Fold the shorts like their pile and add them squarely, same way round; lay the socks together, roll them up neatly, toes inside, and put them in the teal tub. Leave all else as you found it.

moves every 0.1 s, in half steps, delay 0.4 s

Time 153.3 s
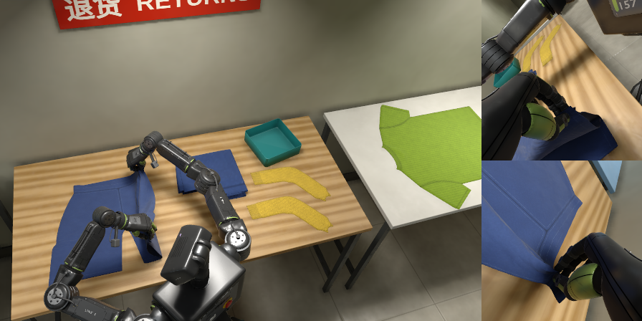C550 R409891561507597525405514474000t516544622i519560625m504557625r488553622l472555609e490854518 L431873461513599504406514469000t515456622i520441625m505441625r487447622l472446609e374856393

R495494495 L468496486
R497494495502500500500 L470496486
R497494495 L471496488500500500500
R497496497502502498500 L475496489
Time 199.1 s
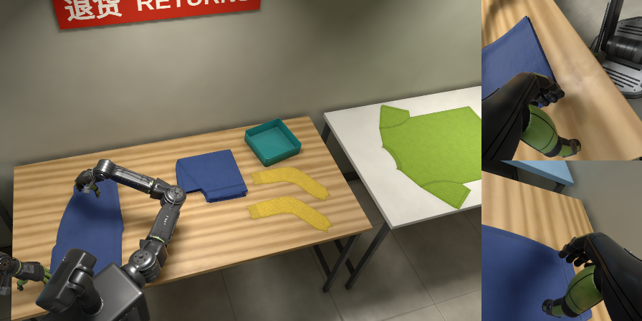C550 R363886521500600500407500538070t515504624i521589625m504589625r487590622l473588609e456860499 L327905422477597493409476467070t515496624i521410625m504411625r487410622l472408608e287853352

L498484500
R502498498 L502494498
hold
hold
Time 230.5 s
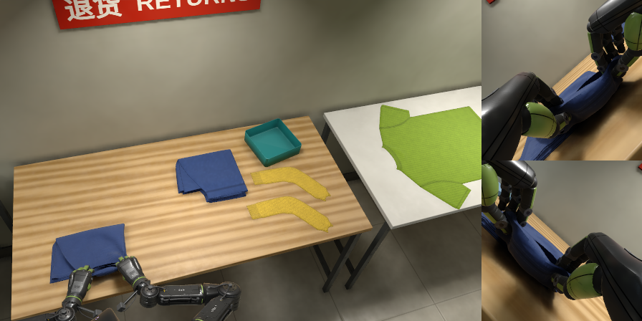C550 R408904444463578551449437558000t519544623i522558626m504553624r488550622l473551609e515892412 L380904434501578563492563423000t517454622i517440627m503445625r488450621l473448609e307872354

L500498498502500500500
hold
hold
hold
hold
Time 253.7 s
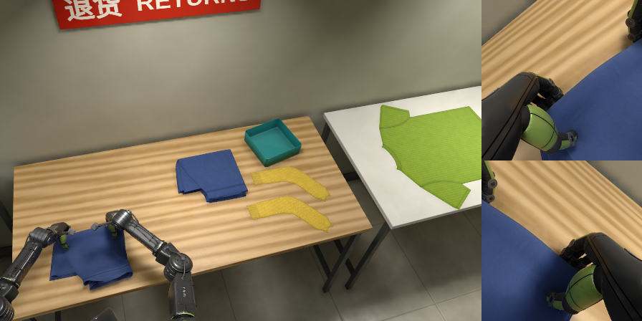C550 R389912489489599487456507590047t516517624i521578625m504579625r487576622l472577609e467871429 L345912476516599496518493402046t515483624i521423625m504422625r487425621l472424609e325858379

Rm500499500 Lt501485498i500507499m500503500l500501500
Rt500502500i500499499r500499500l501500500 L500506500t501483497i500507499m500504500r500502500l500502500
Rt499499501i500499500m500501501r500501500 Lt501484497i500507499m500505500r500503500l500503500
Rt500504500i500497500m500499500r500498500l500498500 Lr500504500l500504500
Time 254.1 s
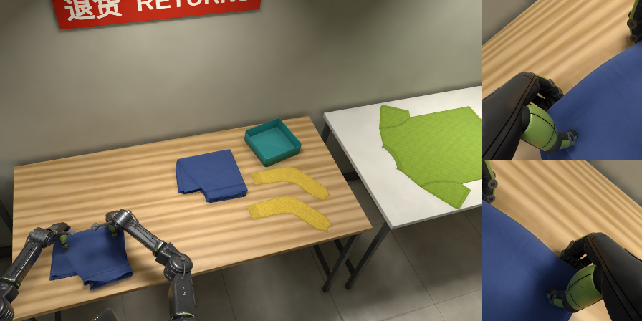C550 R389912489489599487456507590038t516521624i521574626m504575625r488573622l472574609e467871429 L345912475516599496518493402044t515482624i521424625m504423625r487426622l472425609e325858379

Rt500509499i500494500 Lt500494499m500503500r500505500l500504500
Rt500513498i500492499m500496499r500497500l500497500 Lt499497500i499502500l500503500
Rt500514497i500492498m500496499r500497500l500498500 Lt499498500r500503500l500502500
R502508500t500513497i500493498m500496499r500497500l500497500 Lt499500500i500501500r500501500l501500500
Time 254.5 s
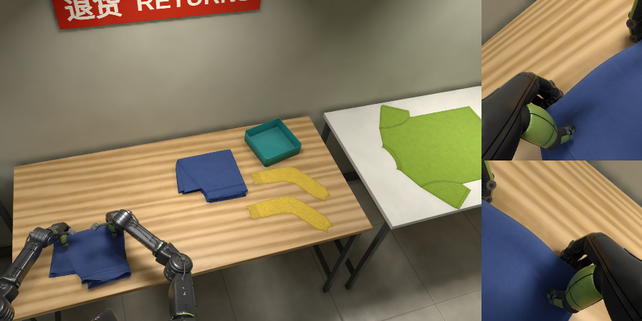C550 R389912489489599487456507590039t516520624i521573625m504575625r488571622l473573609e467871429 L345912476516599496518493402028t516472623i521430624m504427625r487428622l472427609e325858379

Rt500512498i499494499m500497500r500497500 Lt499503501i500498501m500500501r500501500
Rt500510498l500498500 Lt499498500i500501500m500501500r500502500l500501500
Rt500512497i500495499m500497500r500498500l500498500 Lt500493498i500504499m500502499
Rt500513496i500494498m500496499r500497500l500497500 Lt500486496i500508498m500504498r500503500l500502500
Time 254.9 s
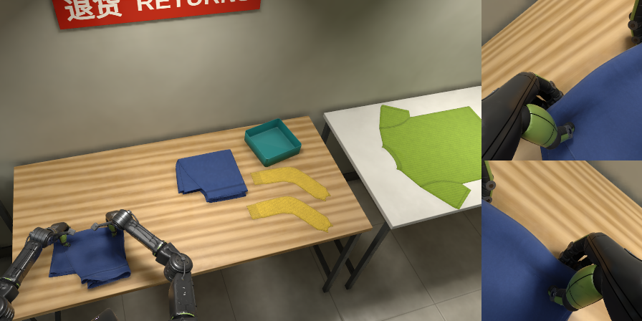C550 R389912489489599487456507590029t516526624i521568625m504572624r488568622l472570609e467871429 L345912476516599496518494402026t516471623i521431625m504430625r487432622l472431609e325858379

Rt501515496i500493498m500496499 Lt501482495i500510498m500505499
Ri500493498m500497499r500497500l500498500 Lt502475491i499513497m500507498
Rt501515495i500491498m500496499l500498500 Lt502475490i499512496m500507498l500501500
Rt501516494i499490497m500496499r500497500l500498500 Lt502477491i499512496m500507498r500503499l500502500
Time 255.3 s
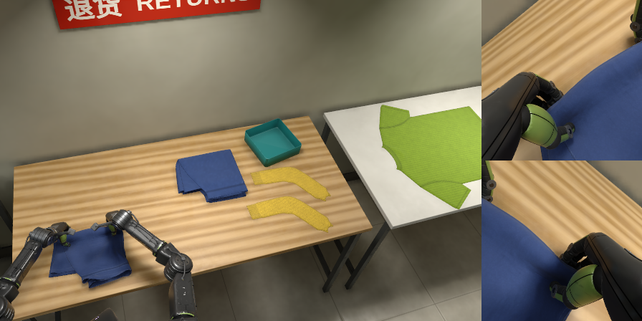C550 R389912489489599487456507590019t516532623i521563624m504568624r488566622l472568609e467871429 L345912476516599497518494402026t516472624i521431625m504430625r487432622l472431609e325858379

R502508500t501519492i499488496m500495499l500498500 Li500512496r500504499
Rt501520492i499487496m500495499r500497499l500498500 Lt502478490i500513496m500506498l500502500
Rt502521491m500495499 L500508498t502477490m501507499r500504500l500502500
Rt502522490i500485495m500494498r500497499l500498500 L500506498i500514496l500502500
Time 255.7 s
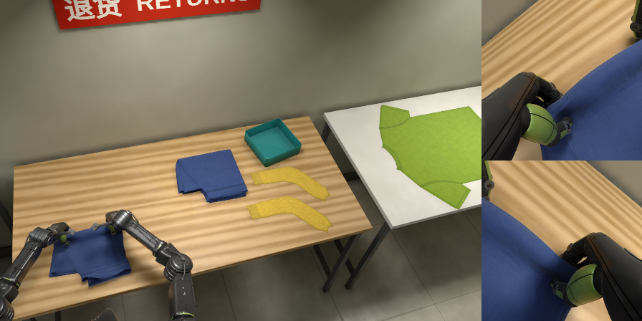C550 R389912489489599487456507590011t517537622i521561624m504564623r487563622l472565609e467871429 L345912476516599497518494402013t516463621i520436624m504434624r487434622l473433609e325858379

Rt502523490i500484495m500494498r500496500l500497500
Rt502524490 L500508498t502476490i499515496m500507498r500503500l500502500
Rt502524489m500494498 Lt502476489m500508497
Rt502525489i498483494m500493498r500496499l500498500 Lt502475489i499515495r501504499
Li500516494m500508497l500501500
R502506500m501493498 Ll500501500
Rt502526488i499482493l501498500 L500506498t502474488
R504508499m501493497r501496499
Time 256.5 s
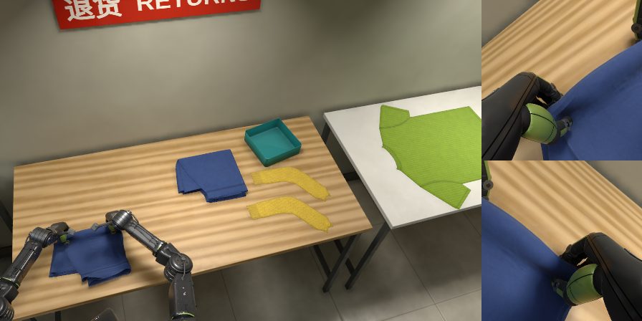C550 R389912489489599488456506590008t517538622i521560625m504561624r487559622l472560610e467871429 L345911476516599497518494402011t517462622i520437625m504436624r487438622l472438609e325858379

hold
hold
L500508498r500503500
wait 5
R504498499 L501498496
R503490497 L501488494
R505482495m500493498 L501482494
R505472495 L503474493
R505468493 L503468493m500508498l500501500
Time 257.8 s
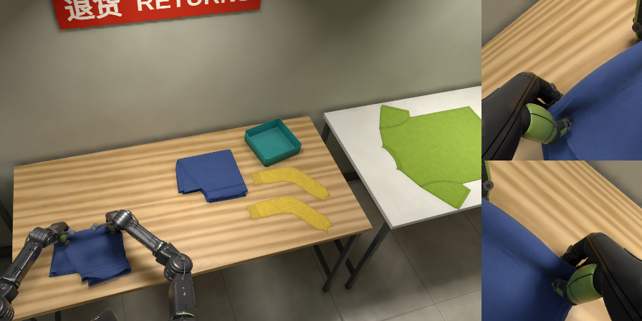C550 R388912489489599488456506590007t516538623i520560625m504561624r487558622l473558610e467871429 L344911476516599497518494402011t517462623i521437625m504437624r487439623l472439609e325858379

R504466491500502498500t502527488i500481493m500493497l500499500 L502466491498502500500
R504466491 L504466491i499516495r500502499
R502466491r500497499 L504466491500500502500t502474488m501508497
R504464491502500500500t502528487m500492497l500498499 L504464489r500502499
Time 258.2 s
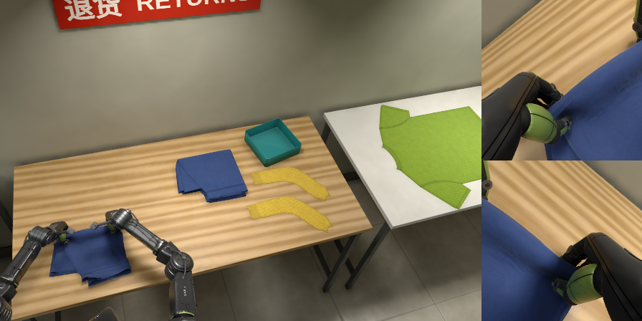C550 R389909489489599487456507590007t516538623i520560625m504560624r488557622l473558610e468870430 L345908475516599496518493402009t517461622i521437625m504437624r488440622l472439609e324856378

R506462489i498480493r500496499 L503462487i500517494r500502500l500501500
R505462487 L505460485502500500500t502473487m500508497r500503500
R507462484i499480492m501492497l500499500 L506462482l500501500
R506460480502500502500t503529486i500479492m501492497 L506462480502500502500
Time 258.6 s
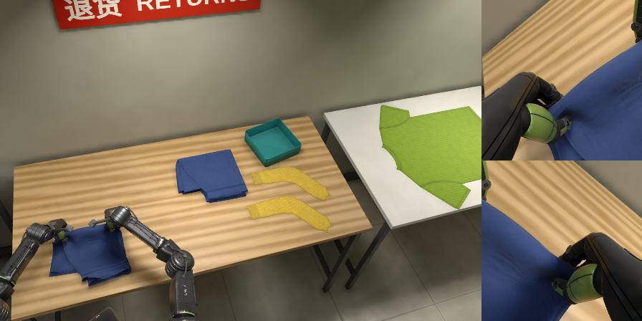C550 R389902487490599487457507590007t517538623i522560626m504560624r487557622l473557610e469867430 L345901474515599496517493402009t517461623i520438625m504438625r487440622l472440609e323853377

R508460480r500497500 L508460480e492476490
R509460477502500500500m500491497l500499500e511482504 L509458477502500500500m501508497
R509458476502500500500r501496499 L509458476502500502500i499517494
R509456474502500502500r501496499l500499500 L509458474502500502500
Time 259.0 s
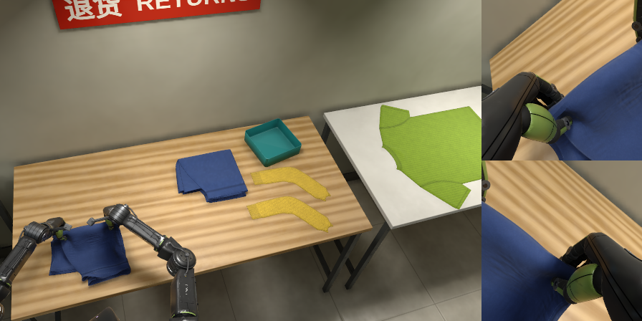C550 R390894485490599488457506590007t516538623i521560626m504559625r487556622l473556609e471864431 L346894471515599497517494402009t517461623i521438625m504438625r487442622l472441609e320850375

R508460472502498502500t501531486m501491496l500499500 L508462472502500500500
R510458471 L511456473502500500500l500501500
R510458471502500502500i496479491l500499500 L510456471502500502500
R510458471t501531485r500496499l500499500 L512458471
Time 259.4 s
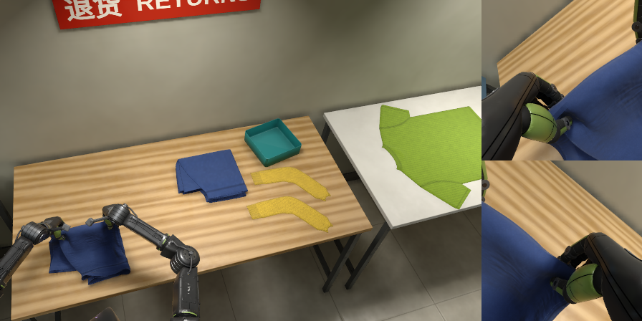C550 R392885480490599491457504590006t518538624i523559626m503559625r487555623l472555609e474861432 L348885466514599499517496402008t517461623i521438625m504439625r487442622l472441609e317844372

R510458471502500500500i498478491 L510458471502500502500
R511458473502500500500m501491496 L509460474
R511460473l500499500 L509460474502500500500
R511460473502500500500 L509460474
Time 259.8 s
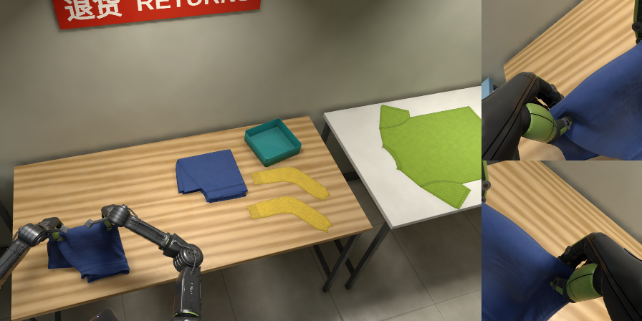C550 R393877474489599492456502590006t518538624i522560626m504558625r487555623l472554609e477858432 L349877461514599500517498402008t517462623i520438625m504439625r487442622l472442609e315841368

R509460474 L509458474
R509460474500500502500 L509460474500500502500
R509462476500500502500 L509462476502500502500
R509464476502500500500e502478500 L509464476
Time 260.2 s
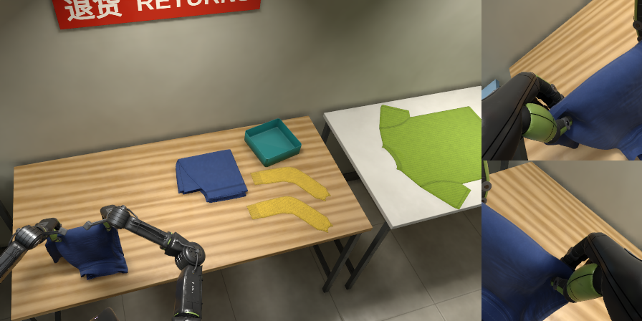C550 R395869469488599494456501590006t517538624i518560626m504558625r487554623l472554609e479855432 L351868455513599502517500401008t517461623i520438625m504439625r487442622l472442609e313838364

R509464476e504476499 L509464476
R509464477 L509464476
R509466477 L509466477
R507468478500500502500 L508468480502500502500
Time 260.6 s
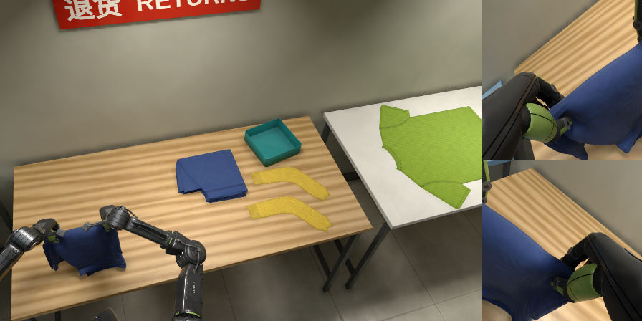C550 R397860463488599495457499590006t517538624i518560626m504558625r487554623l472553609e479851432 L353860450513599503517501401008t517461623i520438625m504439625r487442622l472442609e312834362

R507470478502500502500 L508470480e500482490
R508472480 L508472480
R506472482 L506474480
R506476482 L506476482
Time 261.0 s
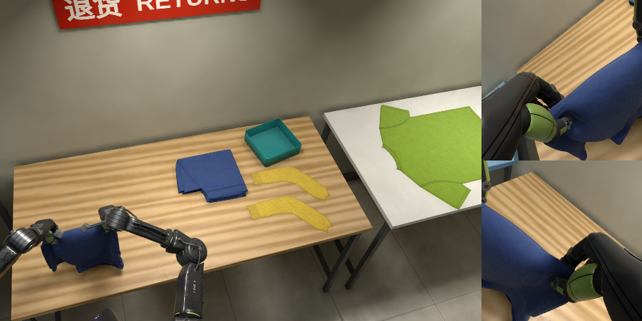C550 R398853458488599496456499590006t517538624i518560626m504558625r487554623l472553609e480847432 L355853445513599504517501401008t517461623i520438625m504439625r487442622l472442609e311831360

R507478484 L507476484
R507478484 L507478484
R505480487 L505480487
R504488491
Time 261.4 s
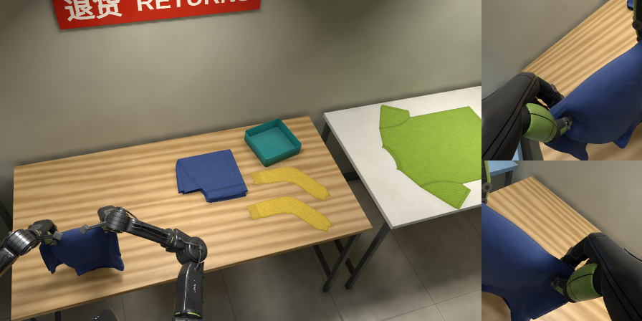C550 R399848454487599497456497590006t517538624i518560626m504558625r487554623l472553609e480844432 L356847441512599505517503402008t517461623i520438625m504439625r487442622l472442609e311828358

hold
L502498498m500509497
hold
Lt502472487
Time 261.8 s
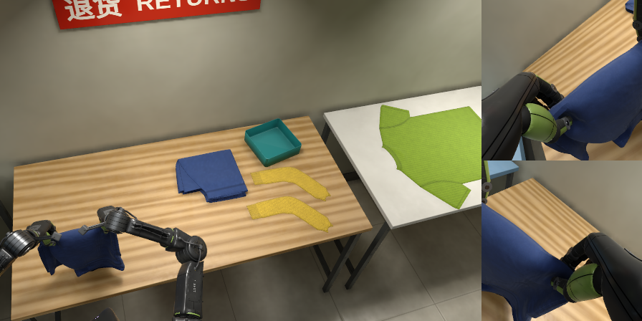C550 R400843451487599497456497590006t517538624i518560626m504558625r487554623l472553609e479841432 L357843438512599505517503402008t517461623i520438625m504439625r487442622l472442609e311826357

Li500518494
L503496497r500502499
R503496497 Lr500503499l500501500
Lt502471486m501510496
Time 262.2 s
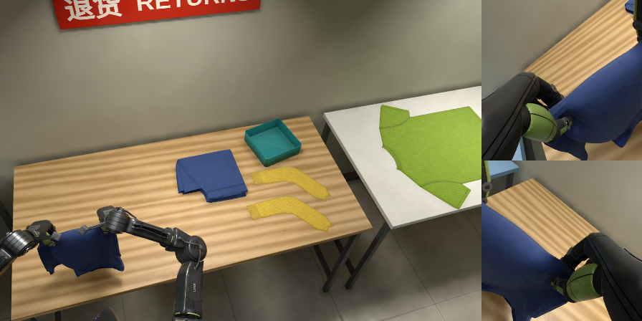C550 R400843451487599497456498590006t517538624i518560626m504558625r487554623l472553609e479841432 L357843438512599504517502401008t517461623i520438625m504439625r487442622l472442609e311826357

Li498518493
L502496498502500500500
hold
hold
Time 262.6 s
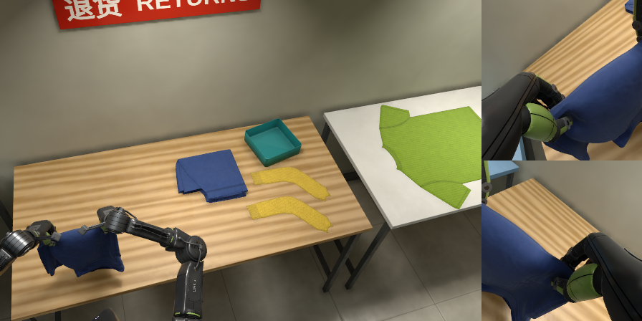C550 R400843451487599497456498590006t517538624i518560626m504558625r487554623l472553609e480841432 L357843438512599505517502401008t517462623i522438626m504439625r487442622l472442609e311826357

hold
hold
hold
hold
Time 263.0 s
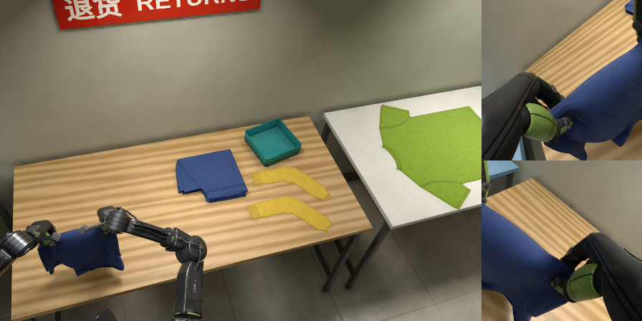C550 R401843451487599497456497590006t517538624i518560626m504558625r487554623l472553609e480841432 L357843438513599505517503402008t517462623i520438625m504439625r487443622l472443609e311826356

hold
hold
hold
hold
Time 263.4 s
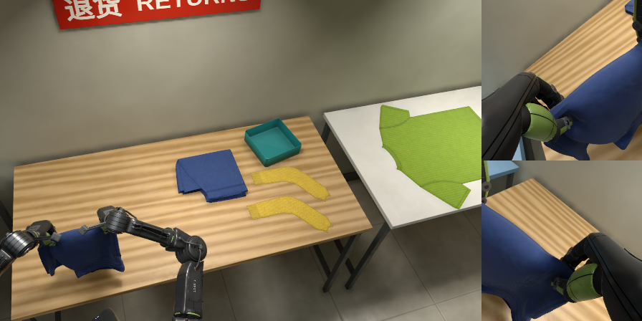C550 R401843451487599497456497590006t517538624i518560626m504558625r487554623l472553609e480841432 L357843438513599505517503402008t517462624i520438625m504439625r487443622l472443609e311826356

hold
hold
hold
hold
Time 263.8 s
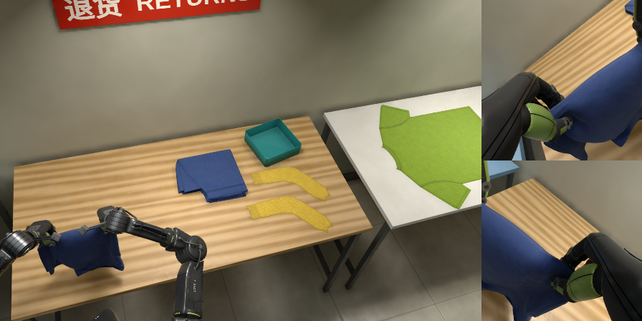C550 R400843451487599497456497590006t517538624i518560626m504558625r487554623l472553609e480841432 L357843438513599505517503402008t517462624i520438625m504439625r487443622l472443609e311826356

hold
hold
hold
hold
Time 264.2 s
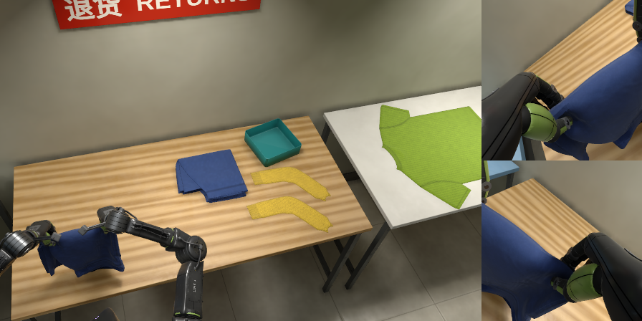C550 R400843451487599497456497590006t517538624i518560626m504558625r487554623l472553609e480841432 L357843438513599505517503402008t517462624i520438625m504439625r487443622l472443609e311826356

hold
hold
hold
hold
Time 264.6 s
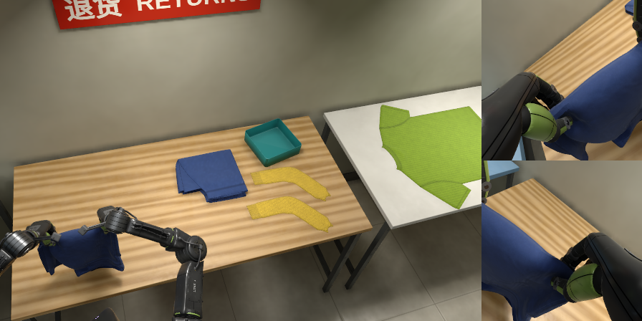C550 R400843451487599497456497590006t517538624i518560626m504558625r487554623l472553609e480841432 L357843438513599505517503402008t517462624i520438625m504439625r487443622l472443609e311826356

hold
hold
hold
hold
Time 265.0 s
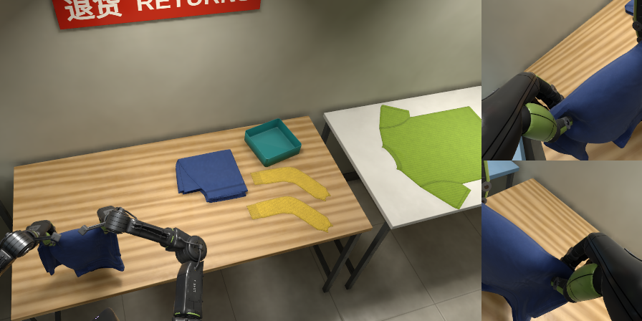C550 R400843451487599497456497590006t517538624i518560626m504558625r487554623l472553609e480841432 L357843438513599505517503402008t517462624i520438625m504439625r487443622l472443609e311826356

hold
hold
hold
B501496500
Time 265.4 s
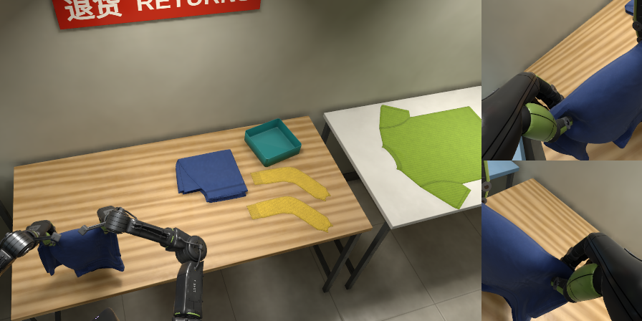C550 R400843451487599497456497590006t517538624i518560626m504558625r487554623l472553609e480841432 L357843438513599505517503402008t517462624i520438625m504439625r487443622l472443609e311826356

B504490500
B506483500
B509477500
B511470500
B513464500
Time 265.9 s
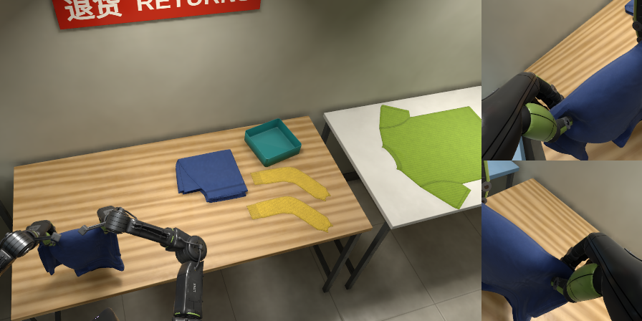C550 R401843451488599497456497590006t517538624i518560626m504558625r487554623l472553609e480841432 L357843438513599505517503402008t517462624i520438625m504439625r487443622l472443609e311826357

B515459500
B517455500
B518450499
B519445499
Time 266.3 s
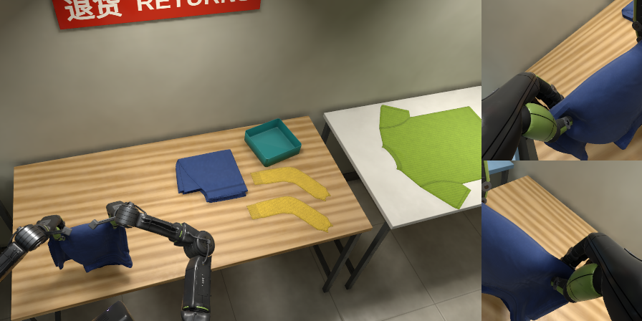C550 R409843458488599497456497590006t517538624i518560626m504558625r487554623l472553609e488841438 L365843445513599505517503401008t517462624i520438625m504439625r487443622l472443609e320826364

B521441500
B523439500
B523436500
B524435500
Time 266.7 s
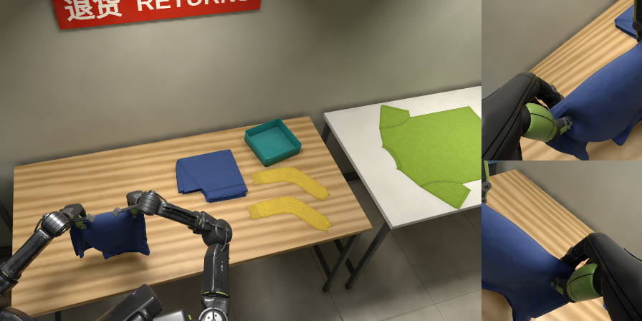C550 R425843471488599497456497590006t517538624i518560626m504558625r487554623l472553609e505841452 L382843458513599505517503401008t517462624i520438625m504439625r487443622l472443609e336826377

B524434500
B524433499
B524433499
B525433500
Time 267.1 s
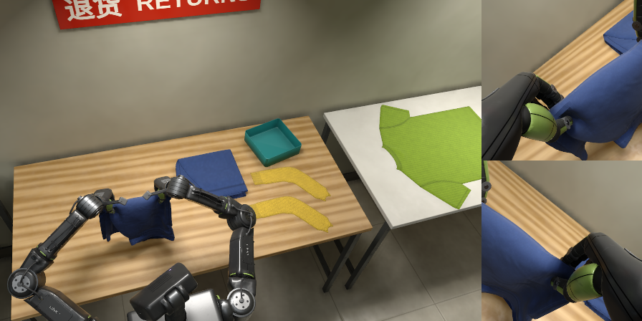C550 R448843489487599497457498590006t517538624i518560626m504558625r487554623l472553609e527841469 L405843476513599505517503401008t517462624i520438625m504439625r487443622l472443609e358826394

B524435500
B523438500
B521441499
R499496496502500500500 B520444500
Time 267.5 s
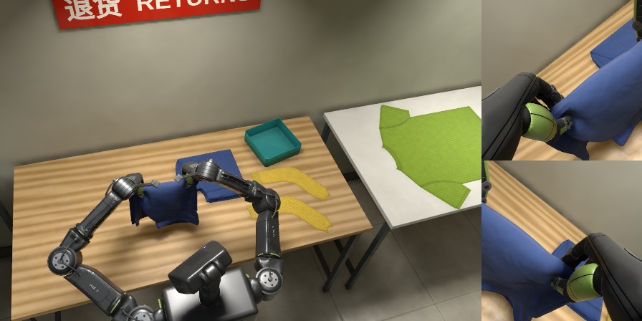C550 R473843508487599497457497590006t517538624i518560626m504558625r487554623l472553609e552841489 L429843495513599505517503401008t517462624i520438625m504439625r487443622l472443609e383826414

B519447500
B518452500
L500498498 B516457500
B514462500
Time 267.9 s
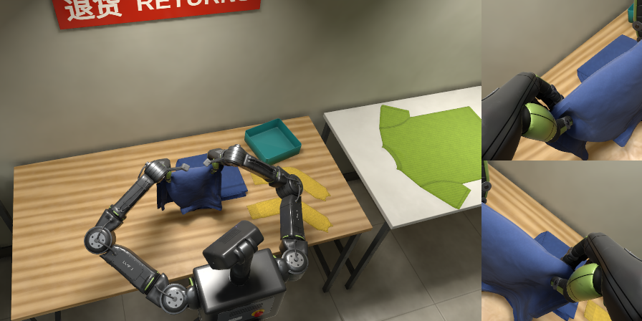C550 R496843527487599497457498590006t517538624i518560626m504558625r487554623l472553609e575841507 L453843514513599505517503401008t517462624i520438625m504439625r487443622l472443609e406826432

B512468500
B509474499
B507481500
B505487500
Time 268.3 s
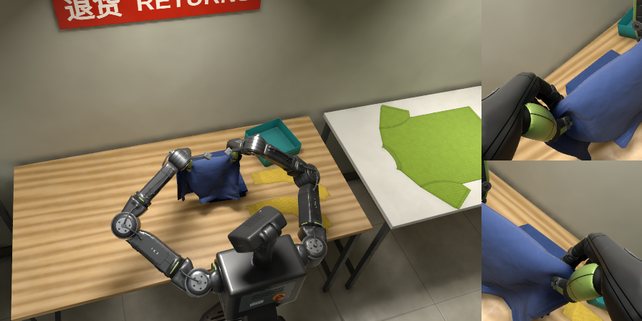C550 R514843542487599497457497590006t517538624i518560626m504558625r487554623l472553609e593841521 L471843528512599505517503401008t517462624i520438625m504439625r487443622l472443609e424826447

B502493500
hold
hold
hold
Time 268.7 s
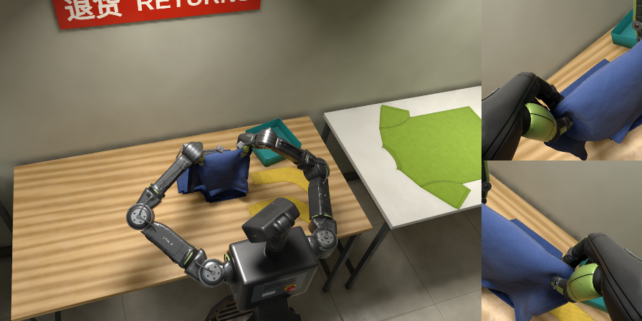C550 R525843550487599497457497590006t517538624i518560626m504558625r487554623l472553609e603841529 L481843536512599505517503401008t517462624i520438625m504439625r487443622l472443609e434826455

hold
hold
hold
hold
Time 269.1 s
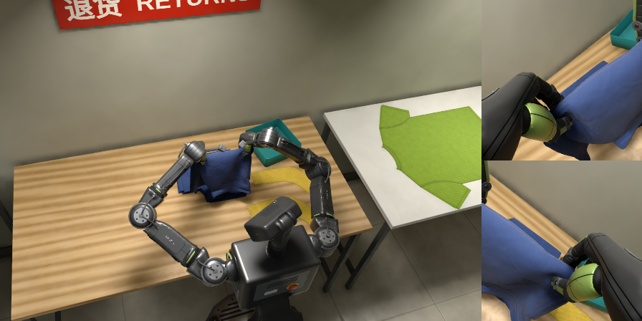C550 R525843550487599497457497590006t517538624i518560626m504558625r487554623l472553609e604841530 L482843537513599505517503401008t517462624i520438625m504439625r487443622l472443609e435826456

hold
hold
hold
hold
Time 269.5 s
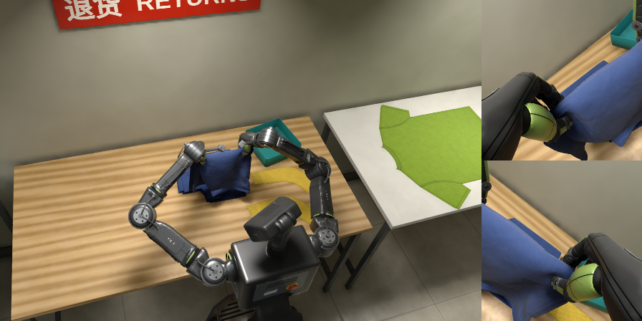C550 R525843550488599497457497590006t517538624i518560626m504558625r487554623l472553609e604841530 L482843537513599505517503401008t517462624i520438625m504439625r487443622l472443609e435826456

hold
hold
hold
hold
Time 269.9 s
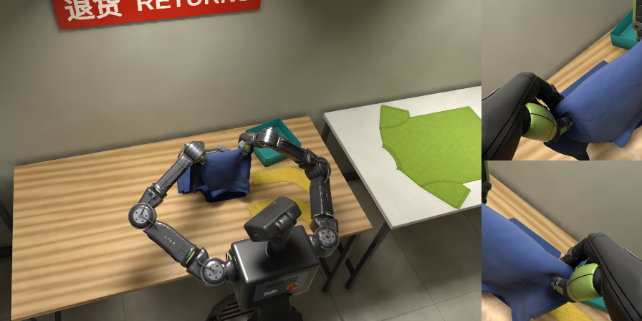C550 R525843550488599497457497590006t517538624i518560626m504558625r487554623l472553609e604841530 L482843537513599505517503401008t517462624i520438625m504439625r487443622l472443609e435826456

hold
hold
hold
hold
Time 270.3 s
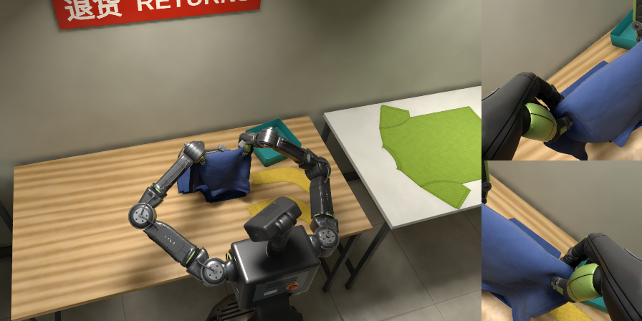C550 R525843550488599497457497590006t517538624i518560626m504558625r487554623l472553609e604841530 L482843537513599505517503401008t517462624i520438625m504439625r487443622l472443609e435826456

hold
hold
hold
R502502498 L502502498
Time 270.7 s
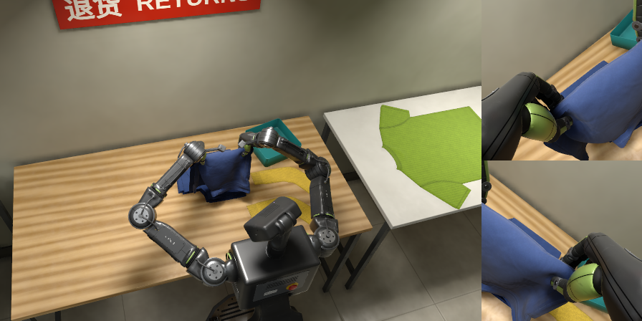C550 R525843550488599497457497590006t517538624i518560626m504558625r487554623l472553609e604841530 L482843537513599505517503401008t517462624i520438625m504439625r487443622l472443609e435826456

R500508498 L500508498
R500512498 L498512498
R498512498 L498512498
R498514498 L497512497
R500514498498500500500 L497514497
R500514498 L497516497
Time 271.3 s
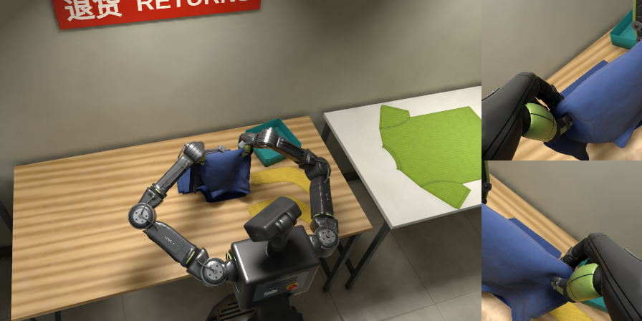C550 R525844550488599497457497590006t517538624i518560626m504558625r487554623l472553609e604842530 L482844537513599505517503401008t517462624i520438625m504439625r487443622l472443609e435827456

R500516498 L500516498
R500518498 L500516498
R500518498 L498518498498498500500
R500520500 L498518498
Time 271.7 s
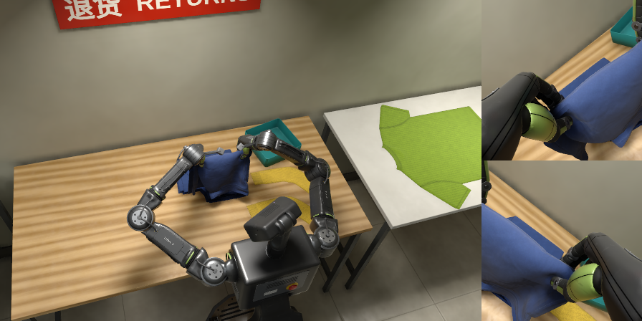C550 R524848550487599497457497590006t517538624i518560626m504558625r487554623l472553609e605844531 L481847537513599505517503401008t517462624i520438625m504440625r487443622l472443609e434829455

R500520500 L500520498
R500520500498498500500 L500520498
R500522500 L500522498500500498500
R500524500 L500524500
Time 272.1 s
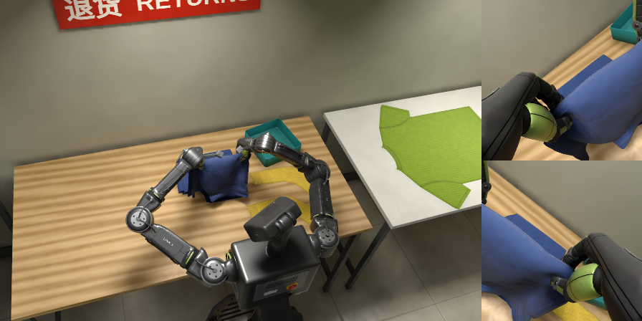C550 R524852550487599497457498590006t517538624i518560626m504558625r487554623l472553609e605847531 L480852537513599505517503401008t517462624i520438625m504439625r487443622l472443609e433831454

R500524500 L500524500
R500526502 L500524500498500500500
R500526502498500500500 L500526502
R501524504 L499526504
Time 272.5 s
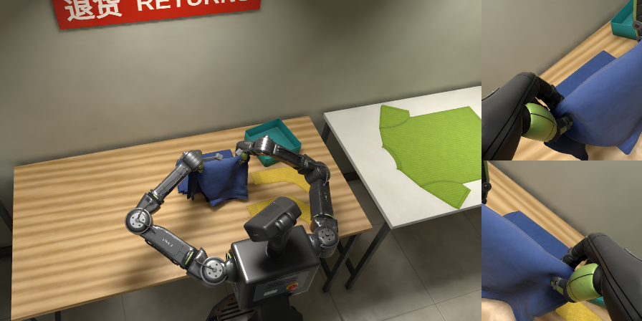C550 R523857550487599495456498590006t517538624i518560626m504558625r487554623l472553609e606850531 L480857537513599504517502402008t517462624i520438625m504439625r487443622l472443609e432834454

R501524506 L499524506e498506498
R499522506 L499520506
R500518508498500498500 L498516509498500498500
R497516515 L497514513
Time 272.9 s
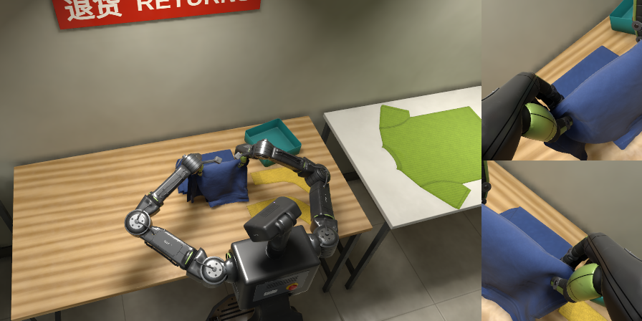C550 R523863551487599495456499590006t517538624i518560626m504558625r487554623l472553609e607854531 L479863537513599503517501401008t517462624i520438625m504440625r487443622l472443609e431836454

R496512519 L496512519
R494510522 L495512524
R493510524 L493510524
R493510524498502500500 L493508524498498500500
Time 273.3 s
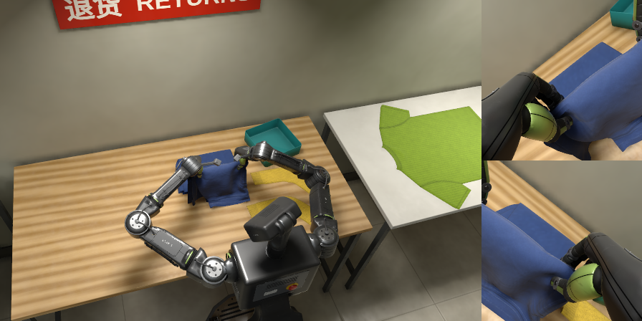C550 R522868553487599494456499590006t517538624i518560626m504558625r487554623l472553609e607857531 L479868539513599503517501401008t517462624i520438625m504440625r487443622l472443609e431838454

R495510524 L493510524
R494510522 L494510522
R496512519500500500500 L494510520500500500500
R496510517 L496510517
